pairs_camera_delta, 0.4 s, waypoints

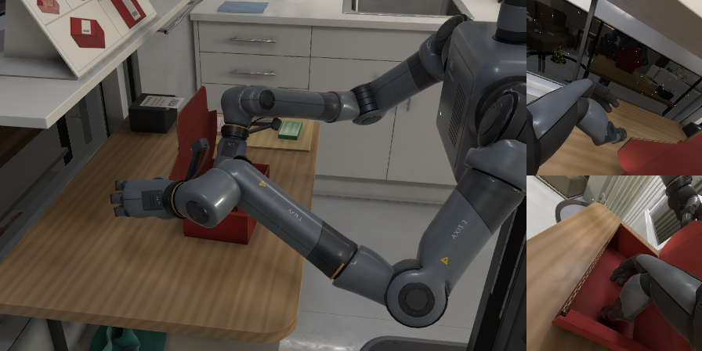R -66 51 1264, -1 85 52, -26 50 -82, 52, tips 17 12 124, 27 81 124, 6 82 124, -16 81 121. L -226 25 1032, -20 -4 98, 98 -10 19, 44, tips 16 -17 124, 26 -77 125, 6 -77 125, -15 -77 121. Base. Camera 1487, 1 -86 -51

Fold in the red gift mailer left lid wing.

R: position x=+1 y=+8 z=+6 rotation rx=+1.2 ry=+0.4 rz=-0.6 grip=+4 thumb thumb_x=+0 thumb_y=+0 thumb_z=+0 index index_x=+0 index_y=+5 index_z=+1 middle middle_x=+0 middle_y=+1 middle_z=+1 ring ring_x=+0 ring_y=+0 ring_z=+0 | L: position x=-4 y=+3 z=+2 rotation rx=-0.1 ry=+0.1 rz=-0.1 grip=-1 thumb thumb_x=+0 thumb_y=+0 thumb_z=+0 index index_x=+0 index_y=+0 index_z=+0 ring ring_x=+0 ring_y=+1 ring_z=+0 | base forward=+0 left=+0 turn_left=+0.0
